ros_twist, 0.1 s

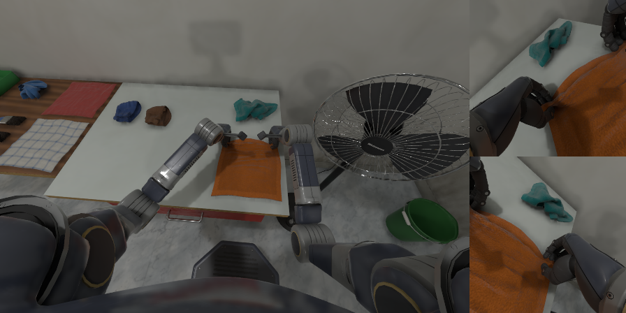R 574 -118 815, 1 5 -100, 99 10 1, 13, tips 16 38 121, 21 64 124, 4 68 123, -13 67 122, -28 69 109. L 566 83 815, 1 -5 -100, -100 8 -2, 13, tips 16 -37 121, 21 -64 124, 4 -66 123, -12 -66 121, -28 -68 109. Base. Head 5 57. Camera 103 6 1431, 54 5 -84, 9 -100 0

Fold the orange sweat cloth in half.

right_twist: {linear: {x: -0.012, y: -0.006, z: 0.000}, angular: {x: 0.00, y: 0.00, z: 0.00}}
right_gripper: {position: 0.007}
right_thumb: {thumb_x: -0.001, thumb_y: 0.016, thumb_z: -0.005}
right_index: {index_x: 0.000, index_y: -0.017, index_z: -0.004}
right_middle: {middle_x: 0.000, middle_y: -0.022, middle_z: 0.001}
right_ring: {ring_x: 0.000, ring_y: -0.014, ring_z: 0.000}
right_little: {little_x: 0.000, little_y: -0.012, little_z: 0.000}
left_twist: {linear: {x: -0.013, y: 0.001, z: -0.001}, angular: {x: 0.00, y: 0.00, z: 0.00}}
left_gripper: {position: 0.000}
left_thumb: {thumb_x: -0.002, thumb_y: -0.016, thumb_z: -0.001}
left_index: {index_x: 0.001, index_y: 0.013, index_z: -0.002}
left_middle: {middle_x: 0.000, middle_y: 0.000, middle_z: 0.000}
left_ring: {ring_x: 0.000, ring_y: 0.016, ring_z: 0.000}
left_little: {little_x: -0.001, little_y: 0.014, little_z: 0.000}
cmd_vel: {linear: {x: 0.000, y: 0.000}, angular: {z: 0.00}}
head: {pan: 0.00, tilt: 0.00}
